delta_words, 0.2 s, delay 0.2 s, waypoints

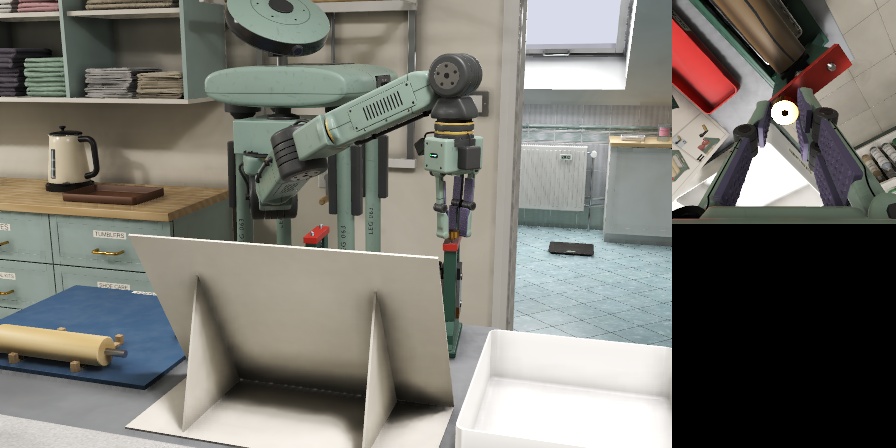R 189 279 1216, 0 100 0, 82 0 57, 25. Base. Camera 1358, 0 22 98, 100 1 0

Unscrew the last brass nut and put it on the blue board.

R left 4 up 12 away 2 cw 1 close 2 B500500500
